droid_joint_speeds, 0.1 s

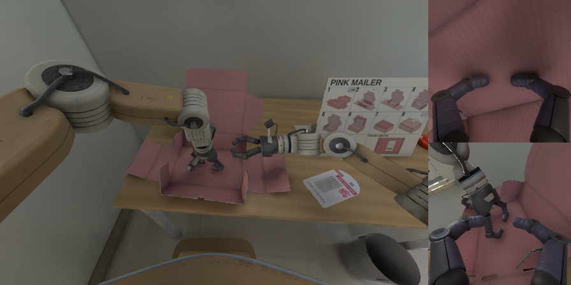R joints 46 42 -54 97 -38 23 160, 422 -60 112, 13 97 -22, 90 -20 -37, 40, tips 0 -29 130, 0 27 130. L joints 98 -5 -113 78 -63 4 54, 416 21 -3, 11 -9 -99, 51 86 -2, 31, tips 0 24 125, 0 -23 126. Torso joints 438. Base. Head 0 49. Camera 102 -2 504, 65 0 -76, 0 -100 0

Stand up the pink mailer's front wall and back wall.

[-0.19, 0.02, -0.08, -0.02, 0.15, 0.22, -0.21, 0.69, 0.000, 0.000, 0.000, 0.000, 0.000, 0.000, 0.00, -0.01, -0.01, -0.04, 0.00, 0.02, -0.02, 0.68, 0.000, 0.000, 0.000, 0.000, 0.000, 0.000, -0.001, 0.000, 0.000, 0.00, 0.00, 0.00]
